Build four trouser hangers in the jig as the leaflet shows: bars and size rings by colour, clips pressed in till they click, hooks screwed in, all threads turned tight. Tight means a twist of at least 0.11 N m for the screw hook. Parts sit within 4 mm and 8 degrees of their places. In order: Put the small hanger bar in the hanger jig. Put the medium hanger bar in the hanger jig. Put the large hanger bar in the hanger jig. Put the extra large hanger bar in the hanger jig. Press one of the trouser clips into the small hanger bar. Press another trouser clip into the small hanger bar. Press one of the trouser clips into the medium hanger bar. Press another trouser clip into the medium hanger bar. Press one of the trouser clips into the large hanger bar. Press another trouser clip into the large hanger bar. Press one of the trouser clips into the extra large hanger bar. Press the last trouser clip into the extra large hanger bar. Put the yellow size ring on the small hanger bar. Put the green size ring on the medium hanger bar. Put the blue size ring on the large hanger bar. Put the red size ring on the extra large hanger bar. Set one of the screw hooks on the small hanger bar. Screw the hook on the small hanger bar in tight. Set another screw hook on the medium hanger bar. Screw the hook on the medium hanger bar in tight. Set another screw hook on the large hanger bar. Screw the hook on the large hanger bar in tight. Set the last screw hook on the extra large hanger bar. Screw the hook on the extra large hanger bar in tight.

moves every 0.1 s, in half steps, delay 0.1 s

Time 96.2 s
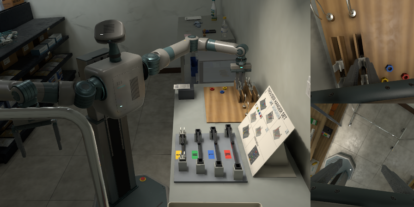C527 R373675497500600500403500474128e305622545 L626726715500600500401500510021e551653753

hold
L497482500
L497460500
L497424500
L497396497
L491380486
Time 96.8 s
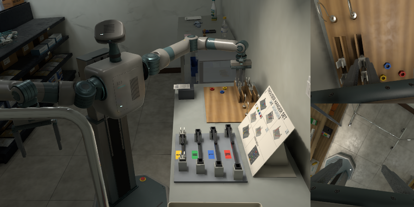C527 R373675497500600500403500474128e305622545 L626718715500600500401500510021e550653753

L482380466
L466406435
L452436407
L442466387
L439484379
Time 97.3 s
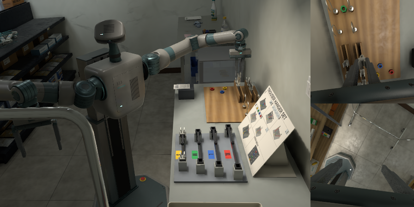C527 R373675497500600500403500474128e305622545 L620698703501600500401501510021e553652751

L437496378
L436500376
L436500376
L436500376e544498448
Re500498500 L437500375e549494442
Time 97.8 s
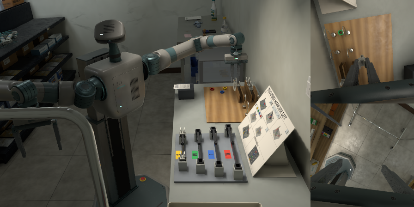C527 R373675497500600500403500474128e305622545 L607696676501600501401501510021e560652744

L437500375e551492436
L436498376e552492429
L436498376
L437498378
L437498378499498501500
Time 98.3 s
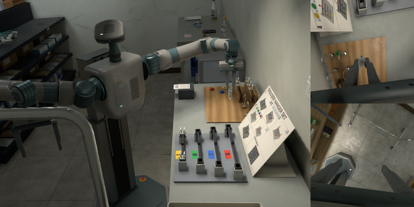C527 R373675497500600500403500474128e305622545 L594697649501600501401501510021e571651729

L437498378
L437498378
L439500379e544488384
L439500379
L438498381
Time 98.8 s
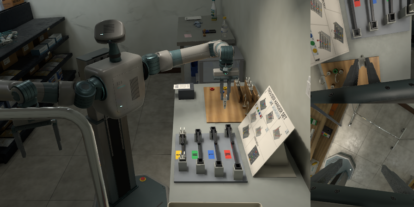C527 R373675497500600500403500474128e305622546 L581697622500600501400500509021e583649706

L436498379
L439498379
L439500379
L439500379
L439498379e497488364
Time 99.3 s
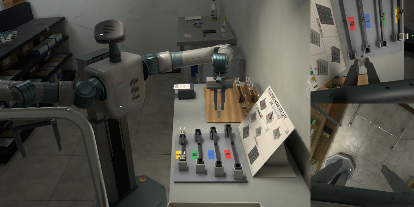C527 R373675497500600500403500474128e305622546 L568697595500600501400500509021e588647678

L439498379e489486362
L439498379e482488364
L439498379e475490368
L439498379497498500500
L440498380
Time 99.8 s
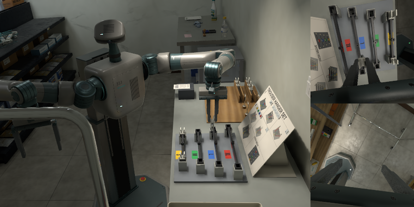C527 R373675497500600500403500474128e305622546 L554697568500600501400500509021e586645648

L439498382
L439502382
L441508383
L447520391
L453532405
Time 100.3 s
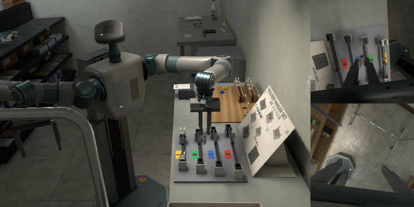C527 R373675497500600500403500474128e305622546 L541698541500600501400500508021e576644620

L466540433e459516434
L479542460
L492534485
L497522497
L500510500
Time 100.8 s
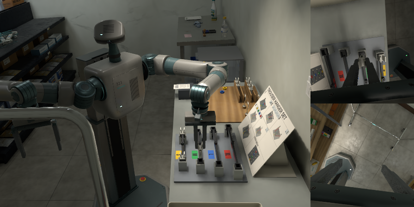C527 R373675497500600500403500474128e305622546 L535706529500600500400500508021e568648607

hold
hold
hold
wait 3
L500498506
L502498507
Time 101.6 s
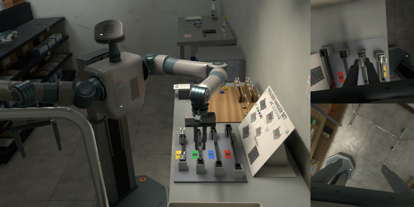C527 R373675497500600500403500474128e305622546 L535707529500600500400500508021e568649607

hold
hold
hold
L499506504
L497514503
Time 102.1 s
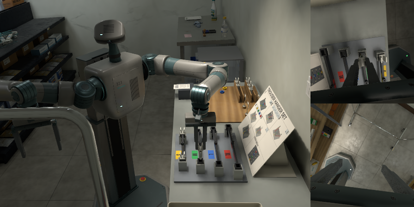C527 R373675497500600500403500474128e305622546 L535707529500600500400500508021e568649608

L499524504
L500526503
L500518503
hold
hold
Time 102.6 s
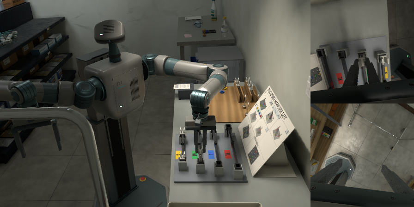C527 R373675497500600500403500474128e305622546 L535712529500600500400500508021e568652608

hold
L500508503
L500518503
L500532503
L500542503
L500544503
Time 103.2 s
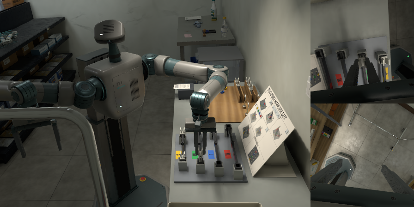C527 R373675497500600500403500474128e305622546 L535714529500600500400500508021e568653608

L500540503
L500532503
L500528503
L500522503
L500524503
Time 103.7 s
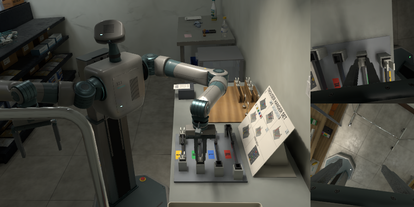C527 R373675497500600500403500474128e305622546 L535722529500600500400500508021e568659608

L500526503
L500522503
L500514503
L500504503
L500494503e498488496
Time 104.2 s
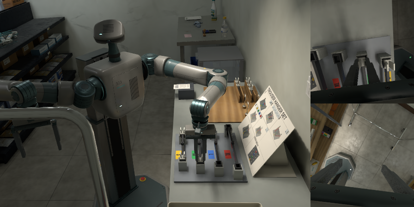C527 R372675497500600500403500474128e305622546 L535723529500600499400500508021e568659608

L500488503
L500486503
hold
hold
hold
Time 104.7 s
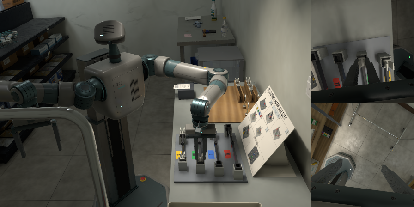C527 R373675497500600500403500474128e305622546 L535721529500600500400500508021e568657608

hold
L500504503
L500510503
L500510503
L500506503500500500518
hold
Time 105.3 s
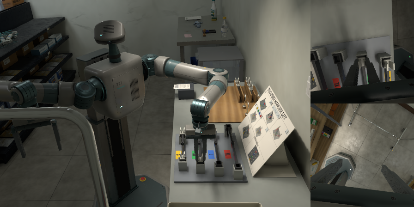C527 R373675497500600500403500474128e305622546 L535723529500600500400500508021e568658608

hold
hold
L499496501
L500482503
L500464506
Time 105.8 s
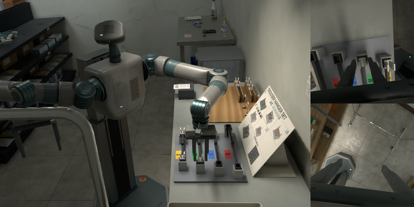C527 R373675497500600500403500474128e305622546 L535723529500600500400500508039e568658608

L510440522
L522428544
L544438574
L558460600
L568482616e558490610
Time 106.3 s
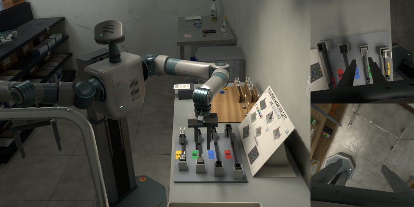C527 R372675497500600500403500474128e305622546 L540711537500600500400500508039e572652614

L570492620
L568498622
L568500622
L570500620
L571498622
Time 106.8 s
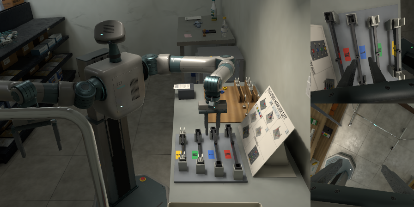C527 R373675497500600500403500474128e305622546 L555710563500600499400500508039e584652640

L571500622
L570500623503502500500e513500627
L570500620e508500630
L570498620e499498628
L570500620e494502628
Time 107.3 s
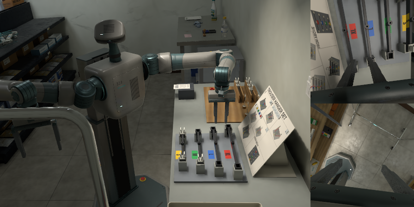C527 R373675497500600500403500474128e305622546 L571710589500600500400500509039e589653668

L570500620e486502627
L570498620
L570500620
L570500620
L570500620
